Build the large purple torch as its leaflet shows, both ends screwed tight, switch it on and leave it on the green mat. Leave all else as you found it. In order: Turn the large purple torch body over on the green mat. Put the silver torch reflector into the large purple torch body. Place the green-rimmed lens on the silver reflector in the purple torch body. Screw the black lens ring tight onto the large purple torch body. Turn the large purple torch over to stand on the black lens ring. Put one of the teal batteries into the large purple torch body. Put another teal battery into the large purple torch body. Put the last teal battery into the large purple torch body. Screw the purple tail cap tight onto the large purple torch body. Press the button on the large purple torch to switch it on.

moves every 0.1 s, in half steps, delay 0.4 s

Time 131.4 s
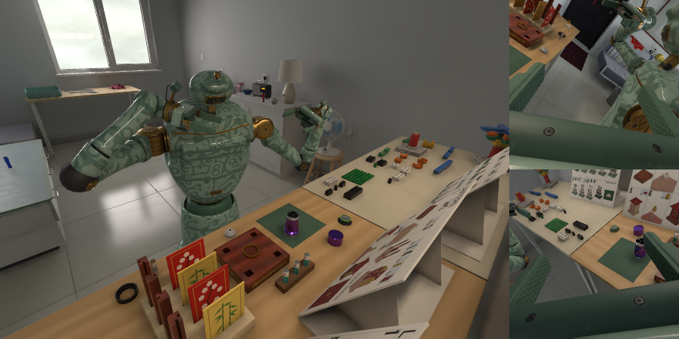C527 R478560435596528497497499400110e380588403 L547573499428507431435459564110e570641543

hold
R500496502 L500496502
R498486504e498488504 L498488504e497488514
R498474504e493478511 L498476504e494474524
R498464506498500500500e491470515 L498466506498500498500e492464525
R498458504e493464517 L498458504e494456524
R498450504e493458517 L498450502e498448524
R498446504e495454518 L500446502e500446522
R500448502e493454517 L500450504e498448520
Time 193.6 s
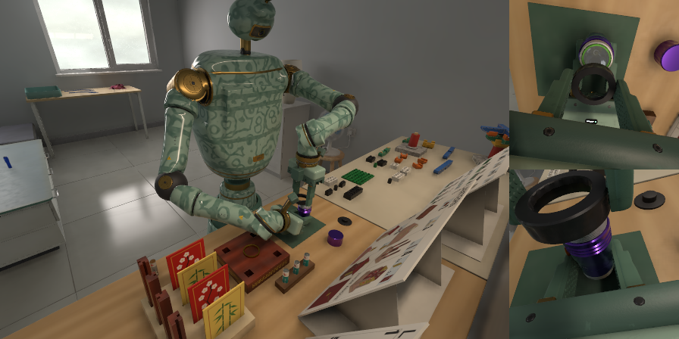C527 R549634417567537564568501427037e446594402 L548614412500600500559500419048e588552470

L500512502
L500508500
L500506500
L498506500
hold
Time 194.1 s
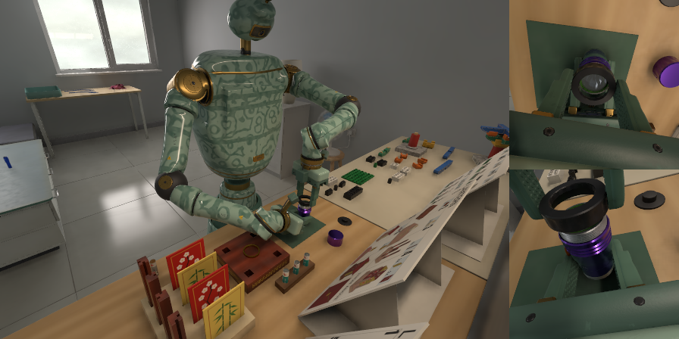C527 R549634417567537564568501427037e445594402 L551617415500600500559501419048e592554473

L500500502
hold
L500500502500500500500
hold
hold
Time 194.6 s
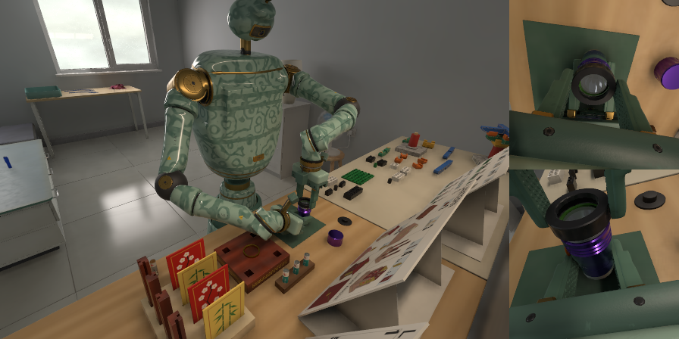C527 R549634417567537564568501427037e445594402 L551619415500600500559500419048e592555473

L500502502
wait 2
L500502502500544500500
L500502502500588500500
L500502502500602500500e501482494
L500502502500604500500
L500504502500604500500
L498504502498604500500
L498504502498604500500
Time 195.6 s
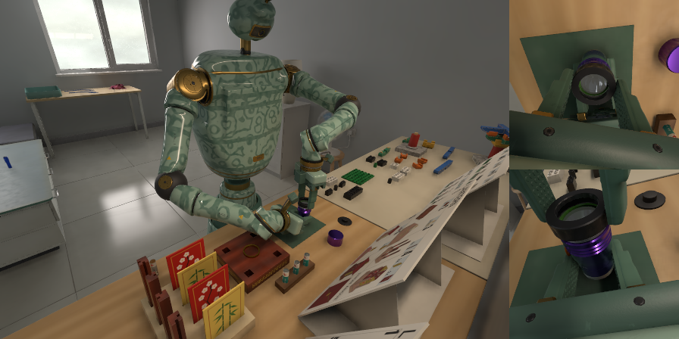C527 R549634418567538564568500427037e445594402 L552619415500600500530500405048e592552473

L498504502500604500500
L498504504500606500500
L498504504498604500500
L498504504500604500500
L498504504500602502500
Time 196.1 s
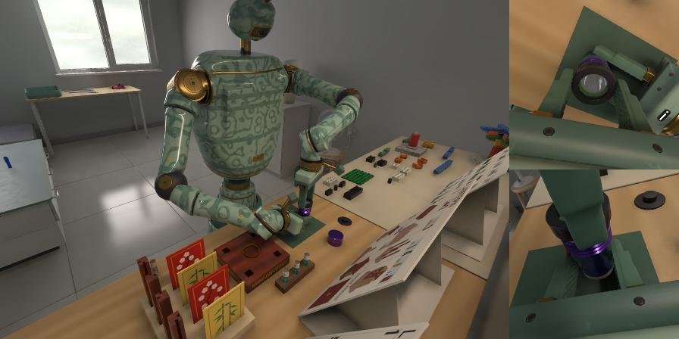C527 R549634418567538563568500427037e445594402 L552619414500600499437500422048e592546471

L498506504500604502500
L498506506500604500500
L498506506500606500500
L499506506502604502500
L499506506502604502500
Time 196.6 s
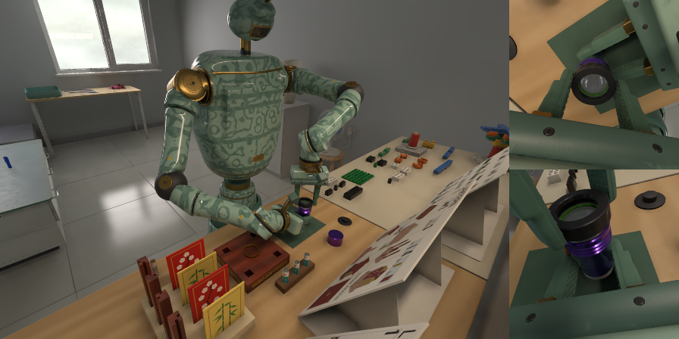C527 R549634418567538564568501427037e445594402 L551619414500600499401500511048e591540469

L499506506502604500500
L499506506502604500500
R500498500 L499506506502604500500
L499506506502604500500
L499506506502604500500e498500500
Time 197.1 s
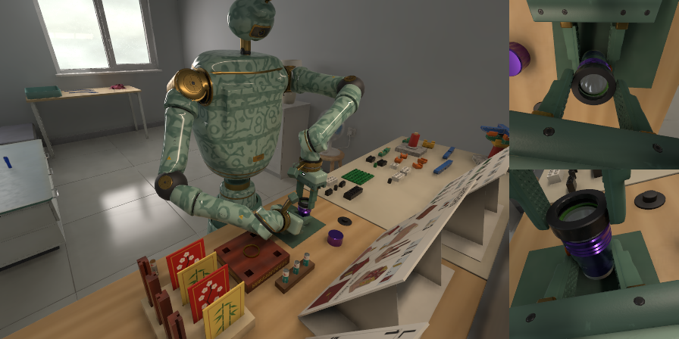C527 R549634418567538564568501427037e446594402 L551619414500600499455501589048e590536468

L499506506502602500500
L499506506502604502500
L499506506502604500500
L499506506500596500500
L500506504502560500500
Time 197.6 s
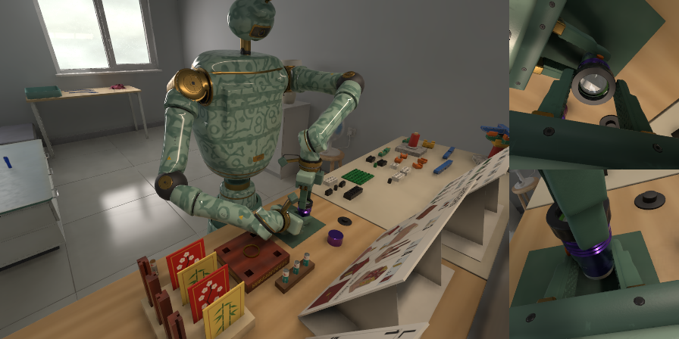C527 R549634418568537564568501427037e445594402 L551619414500600499550501587048e588533467

L500506504502522500500
hold
hold
L500500500500500500500
hold
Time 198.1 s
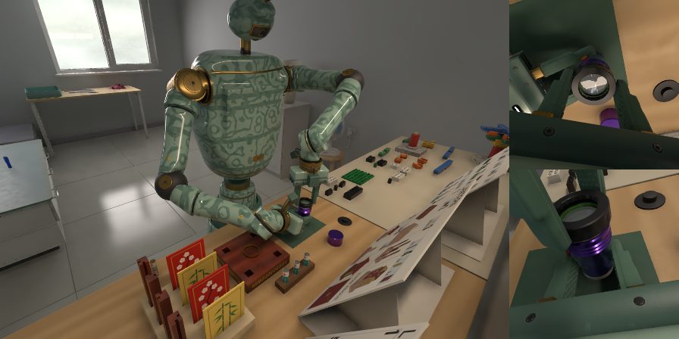C527 R549634418567538564568500427037e445594402 L551619415500600500598500521048e587531467

hold
hold
L500500502500500500514
L500500502500500500511
hold
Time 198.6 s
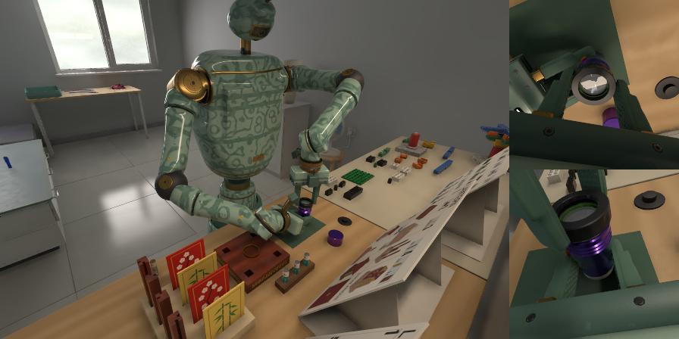C527 R549634417567538564568501427037e446594402 L551619415500600500598500519048e587530467

hold
L498498500500498500500
L498502502502466500500
L498506504502424500500
L498504502500404500500
L498500500500400500500
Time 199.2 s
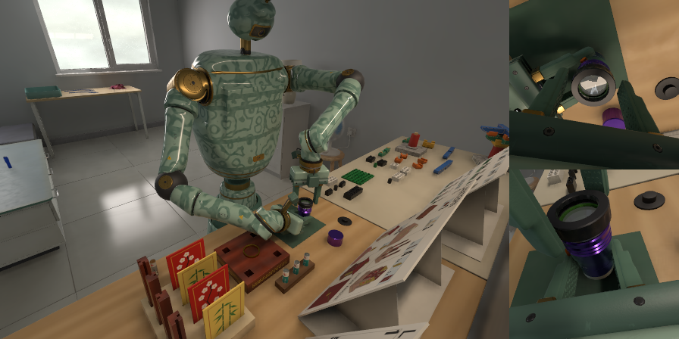C527 R549634417567537564568501427037e446594402 L551619415500600500598500519059e587531467

L498498500500400500500
L500498500500400500500
L500500500500400500500
L500500500502400500500
L500498500502400500500
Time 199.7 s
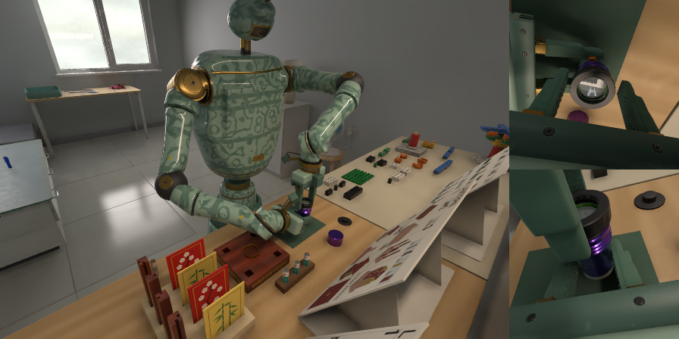C527 R549634417567538564568501427037e446594402 L551620415499600500566501575059e588533467

L500498498500400498500
L500500500500400498500
L500500500500402500500
L500498500500402500500
L500498500500400500500
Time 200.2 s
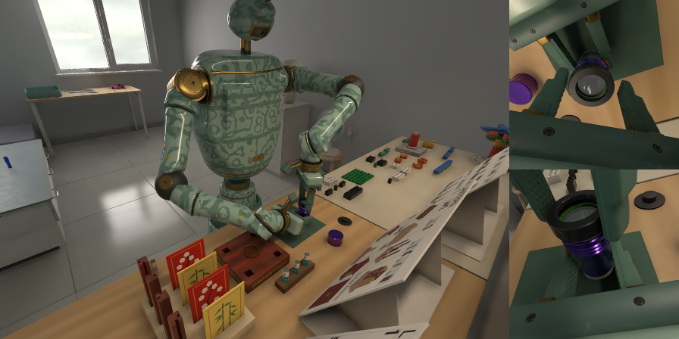C527 R549634417567538564568501427037e446594402 L551620415499600499475500597059e590536468

L500500500500400500500
L500500500502400500500
L502498500502400500500
L502498500500400500500
L500498500500402498500
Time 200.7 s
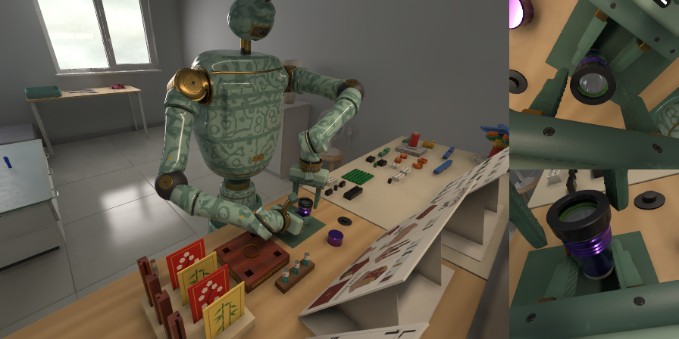C527 R549634417567538564568501427037e446594402 L551619415500600499406500534059e591540469

L500500502502400500500
L500498502500400500500
L500500502500400500500
L500500502502402500500
L500498502502400500500
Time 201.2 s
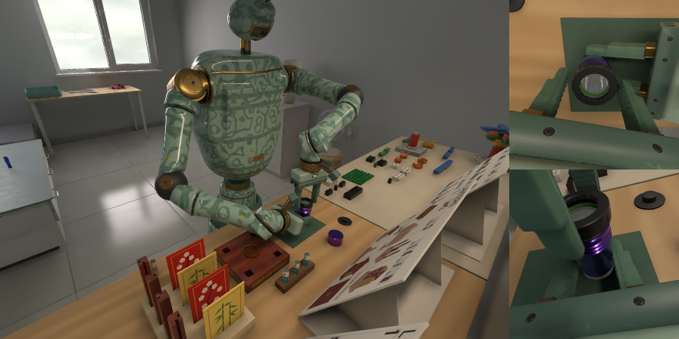C527 R549634417567538564568501427037e446594402 L552620415500600499418500443059e591544470

L500498502500400500500
L500500502500400500500
L500498502502400500500e495532508
L498498500502404500500
L498500500500434500500
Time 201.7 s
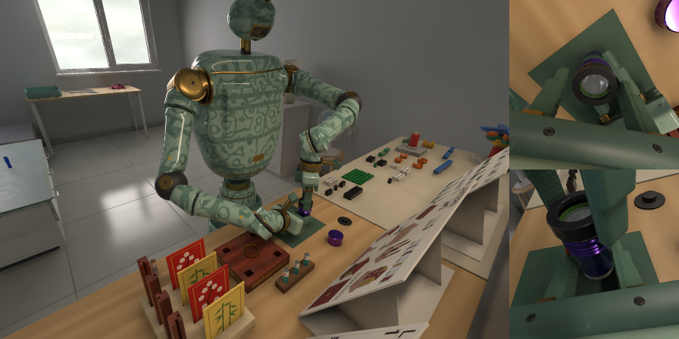C527 R549634417567538564568501427037e446594402 L552619415500600500500500400059e592550472

L500500502500476500500
hold
L500500502500500500460
L498500500500500500460
L498498500500502500490
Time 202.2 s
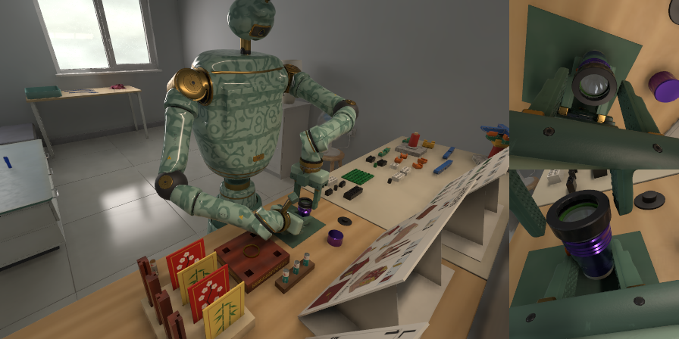C527 R549634417567538564568501427037e446594402 L551620415500600500576500435059e591558474

L498498500500502500490
L500500502500500500490
hold
hold
L498498500
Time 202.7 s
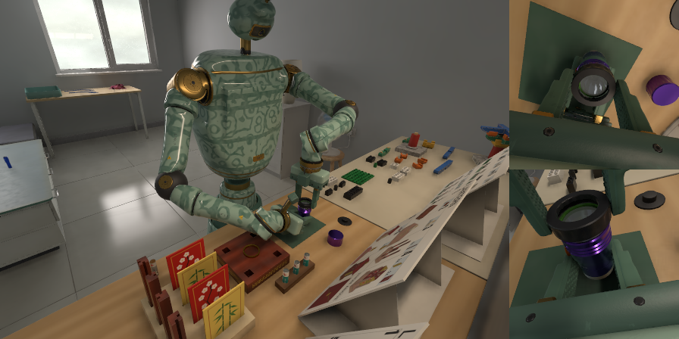C527 R549634417567537564568501427037e446594402 L551620415500600500577500436048e591558474

hold
hold
hold
L500500502500544500500
L500500502500586500500
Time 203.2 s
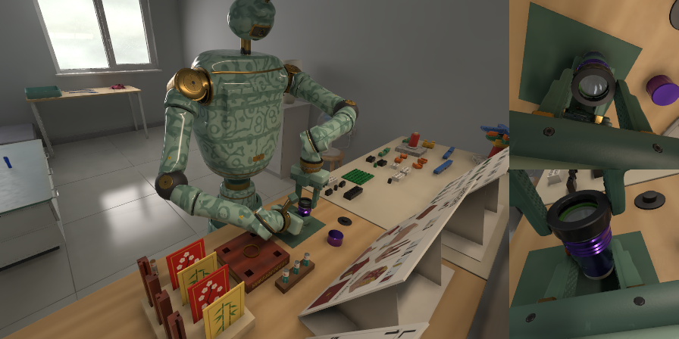C527 R549634417567537564568501427037e446594402 L552620415500600500577500436048e591558474

L500500500500598500500
L498500500500600500500
L498500502500600500500
L498500502500600500500
L498500502500600500500
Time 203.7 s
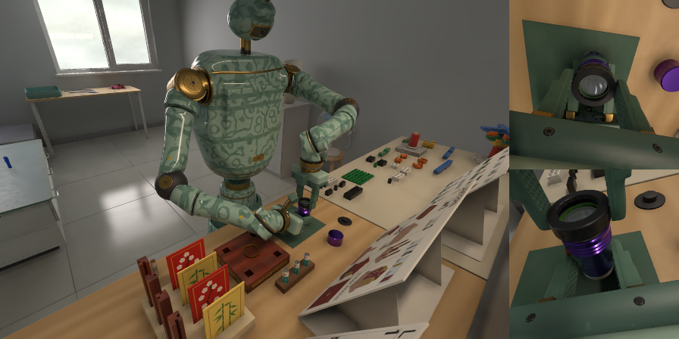C527 R549634418567537564568501427037e446594402 L552620415500600500553500415048e591555473

L498500502502600500500
L498500502502602500500
L498502504500602500500
L498502504500600500500
L498502504502600500500
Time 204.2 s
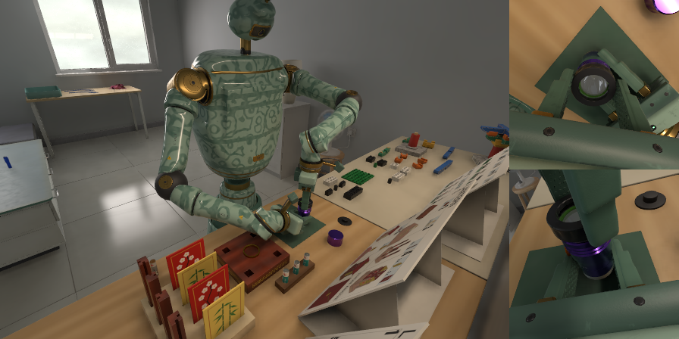C527 R549634418567537564569501427037e446594402 L552619415501600500461500408048e591548471

L498502504502598500500
L498502504502598500500
L500502504502600500500
L500502504502600500500
L499502506500598500500
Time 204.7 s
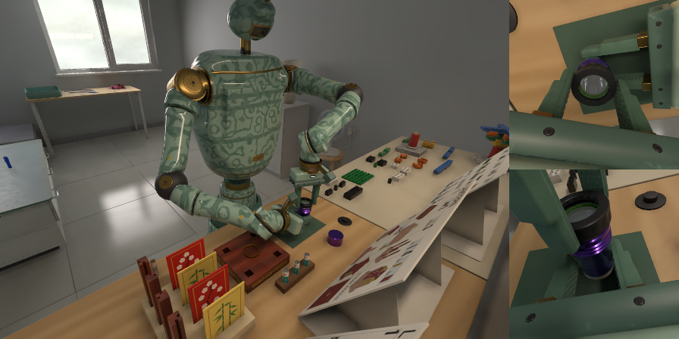C527 R549634418567537564569500427037e446594402 L551619414501600500402501481048e590542469

L499502506500598500500
L500502504502600500500
L500504504502600500500e496496498
L500504504502600500500
L499504506502598500500
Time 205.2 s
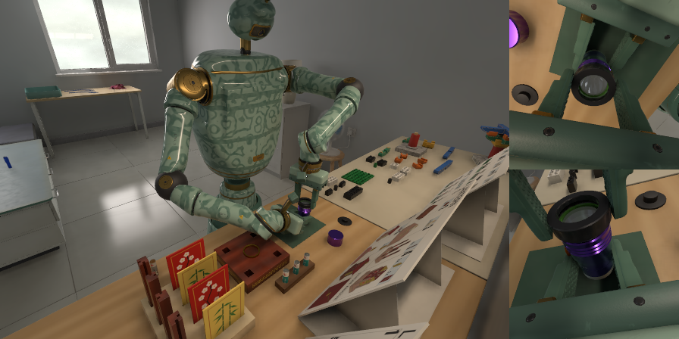C527 R549634418567538564569501427037e446594402 L551619414501600499428501569048e589537468

L500504504502600500500
L500504504502600500500
L500504504502600500500
L500504504502600500500
L500504504502600500500
